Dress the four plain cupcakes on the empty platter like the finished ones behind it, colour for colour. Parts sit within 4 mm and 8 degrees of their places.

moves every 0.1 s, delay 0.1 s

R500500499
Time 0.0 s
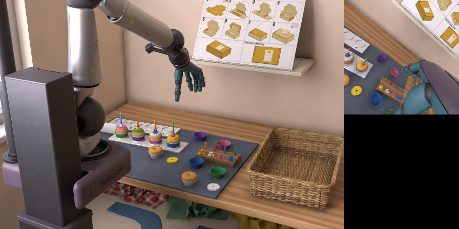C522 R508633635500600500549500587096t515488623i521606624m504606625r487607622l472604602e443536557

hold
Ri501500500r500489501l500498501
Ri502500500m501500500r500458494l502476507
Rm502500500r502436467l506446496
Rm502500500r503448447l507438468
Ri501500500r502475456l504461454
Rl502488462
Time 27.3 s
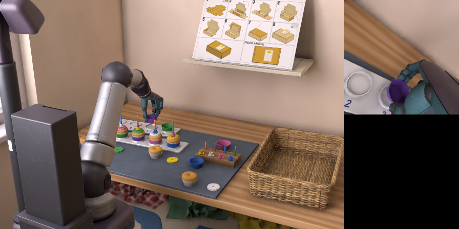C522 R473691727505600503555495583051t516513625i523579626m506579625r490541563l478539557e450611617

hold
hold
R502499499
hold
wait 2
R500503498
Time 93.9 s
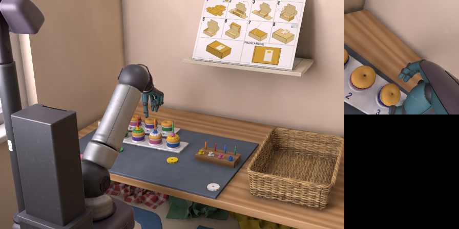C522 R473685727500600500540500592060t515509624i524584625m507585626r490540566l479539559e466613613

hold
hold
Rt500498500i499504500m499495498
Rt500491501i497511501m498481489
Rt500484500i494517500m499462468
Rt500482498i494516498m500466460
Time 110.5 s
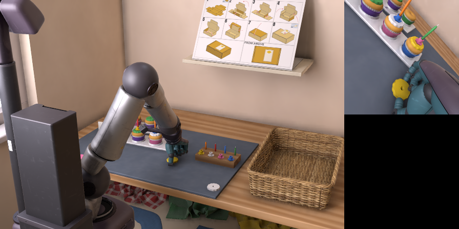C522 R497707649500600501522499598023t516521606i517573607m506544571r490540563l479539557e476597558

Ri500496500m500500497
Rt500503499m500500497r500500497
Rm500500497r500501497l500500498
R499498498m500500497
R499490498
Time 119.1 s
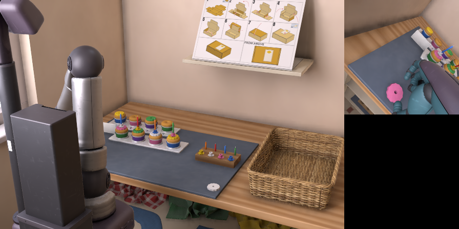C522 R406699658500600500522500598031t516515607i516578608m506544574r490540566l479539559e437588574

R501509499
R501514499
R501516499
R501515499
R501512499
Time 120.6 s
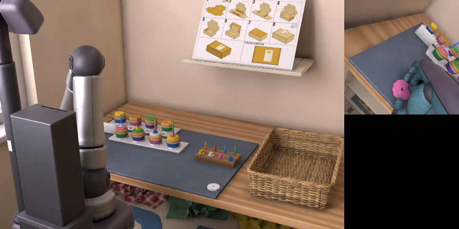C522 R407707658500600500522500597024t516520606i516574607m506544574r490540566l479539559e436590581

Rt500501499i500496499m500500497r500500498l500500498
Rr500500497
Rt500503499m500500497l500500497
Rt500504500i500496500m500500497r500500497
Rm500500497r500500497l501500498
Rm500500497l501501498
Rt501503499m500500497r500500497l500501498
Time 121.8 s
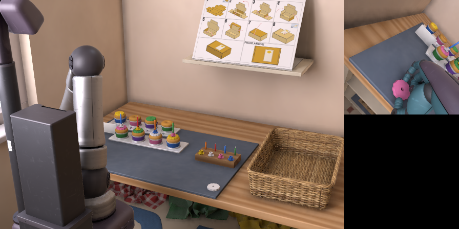C522 R407705658500600500522500598022t517521606i517573607m506544565r490541558l479540553e436589578

R514450509t500504499m500501499r500502499l500501499
R524447516
R534451524
R543459531
R548467535
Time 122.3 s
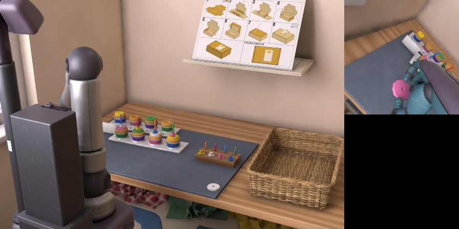C522 R414687663500600500522500597022t517521606i517573607m506545564r490542557l478541552e437587566

R552475538
R554481539
R555486539
R556489540e524506529
R557492540
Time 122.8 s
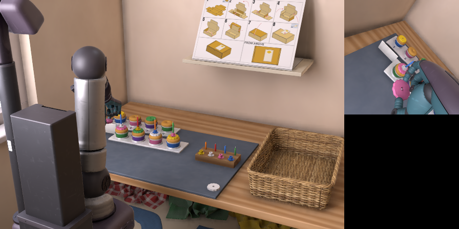C522 R438676680500600500522500598022t517521606i517573607m506545564r490542557l478541552e443588573

R557494540
R556497539
R556499540
R556502540
R556505540
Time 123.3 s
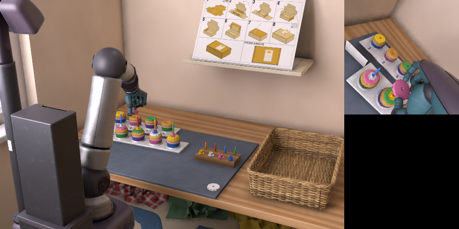C522 R462675697500600500522500598022t517521606i517573607m506545564r490542557l478541552e456594587

R555509539
R553513538
R550518535
R542520529
R530519521
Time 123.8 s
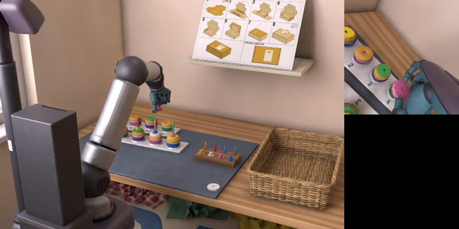C522 R485680713500600499522501598022t517521606i517573607m506545564r490542557l478541552e470607602

R518513513
R509507506
hold
hold
hold
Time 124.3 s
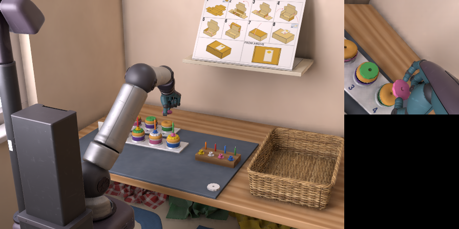C522 R492685718500600500522500598022t517521606i517573607m506545564r490543557l478541552e473611606

hold
R499505498
R499511498
R499518498
R500521498
R500519499
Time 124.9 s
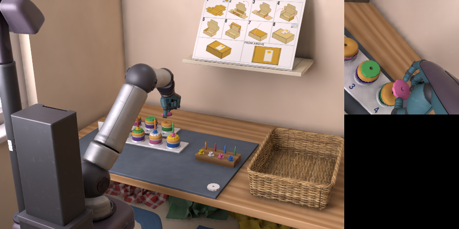C522 R491688718500600500522500598022t517521606i517573607m506545564r490543557l478541552e473611606

R500516499
R500511499
R500507499t501503500i500497500
Rt500501500i500499500
Rt500499500i500501500
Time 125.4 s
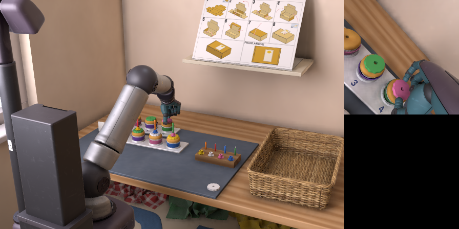C522 R491695718500600500522500598022t517521606i517573607m506545564r490543557l478541552e473613608

Rt498497500i500503500
Rt499495500i500505500
Rm500500501r500500501l500500501
Ri499503500m500499505r500498503l500500503
Rm500500506r500498504
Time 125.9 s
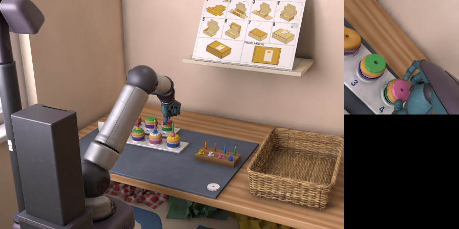C522 R491695718500600500522500598029t516517607i517578607m506545564r490542558l478541553e473613608

Rm500500506r500499503l501498505
Rt500499500m500500505r500500502l500499503
Rm500499504r500500502
Rr500500502l500500502
Rr500500502
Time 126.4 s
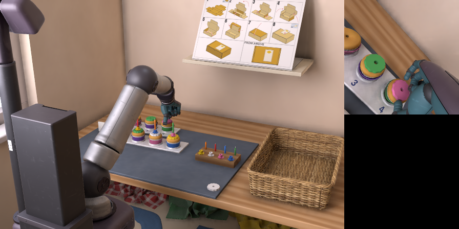C522 R491695718500600500522500598030t516516607i516578607m506544573r490541563l478540558e473613608

Rm500500501r500500502
Rr500500502
R500495498t500499501i500501501r500500502l501499501
R500488498500501500500
R501475496500502500500
R503461491500503500500e497488486
R507454479500504500500
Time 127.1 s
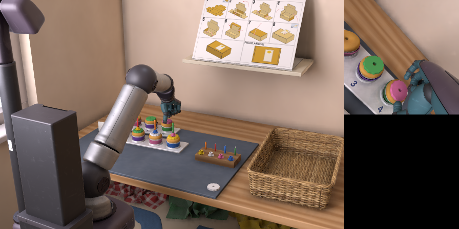C522 R491690717500600500523500597031t516515608i516579608m506544574r490541566l479539560e472610606

R513454465500504500500
R517463452500504500500
R520474443500504500500
R522486438500505500500
R523494436500505501500
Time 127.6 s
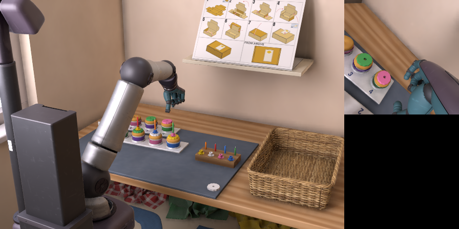C522 R497674700500600501529499596031t516515608i516579608m506544574r490541566l479539560e469599587

R523501436500505501500
R523505436500505500500
R523509436499505500500
R522511436499505500500
R522513437499505500500
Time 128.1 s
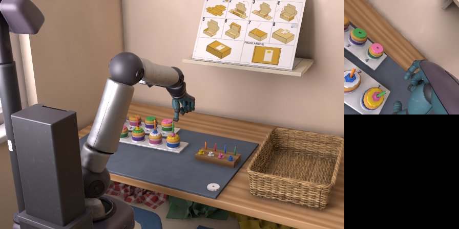C522 R506676673500600501536499593031t516515608i516579608m506544574r490541566l479539560e463592570

R522515437500505500500
R522517437500505500500
R522518437500505500500
R522518438499505500500
R522519438499505500500
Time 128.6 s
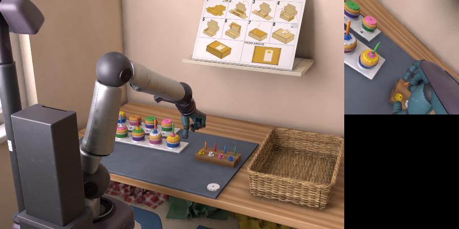C522 R515683646500600501543499590031t516515608i516579608m506544574r490541566l479539560e456589558

R522520439500505500500e497500478
R522521438500505500500e501501477
R521521438500505501500e504503476
R521521439500505500500
R521521440500504500500
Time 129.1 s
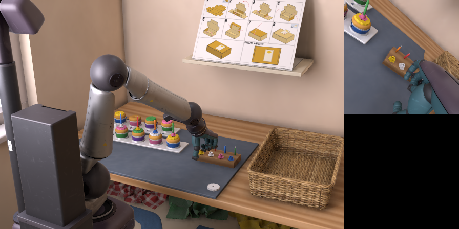C522 R524691620500600501550500587031t516515608i516579608m506544574r490541566l479539560e456590549

R520521443500504500500
R518517450499503500500
R513513462499503500500
R508508476
R503504487
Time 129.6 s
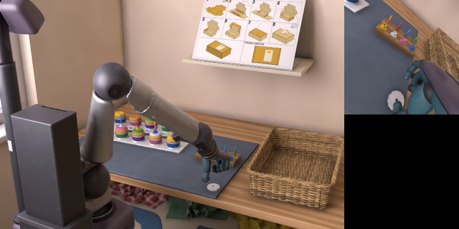C522 R531699599500600500554500584031t516515608i516579608m506544574r490541566l479539560e459592539

R501501495500501500500
hold
hold
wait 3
R499500501
hold
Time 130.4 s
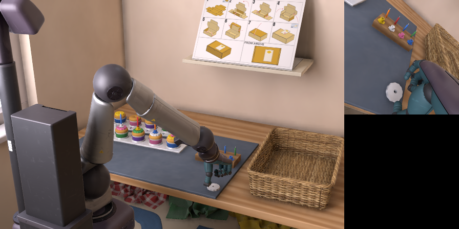C522 R531700597500600500555500583031t516515608i516579608m506544574r490541566l479539560e459593539

hold
hold
R500504500
R500509500
R499514500
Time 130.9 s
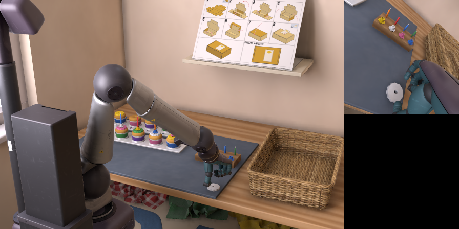C522 R531701597500600500555500583031t516515608i516579608m506544574r490541566l479539560e460593539

R499516500
R499515500
R500513500
R500509499
hold
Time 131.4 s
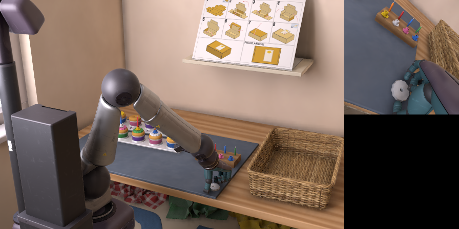C522 R531707597500600500555500584031t516515608i516579608m506544574r490541566l479539560e465595537

R499503500t500504499i500495499
Rt500505499
hold
Rt501506499i501495500
hold
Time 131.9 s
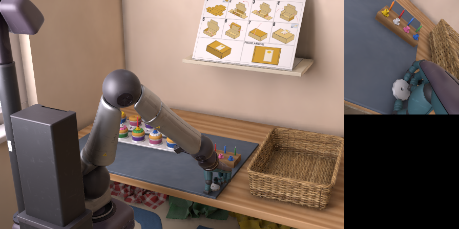C522 R531707597500600500555500583026t516519606i516575607m506544574r490541566l479539560e465595536

hold
Rt499498500i500499500
Rt499501500i500497500m500500498r500500498l500500498
Rm500500497r500500497
Rt500503500m500500497l501500497
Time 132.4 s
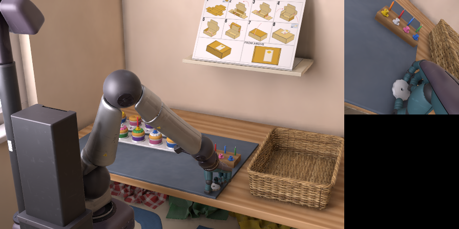C522 R531707597500600500555499583023t516520606i517574607m506544573r490541564l479539558e466596536

Ri500496500m500500497r500500497
Rt501503499m500500497r500500497l501501497
Rm500500497
Ri501495499m500500497r500500497l500500498
Rm500500497l500500498
R499497499t500503500m500500497r500501498
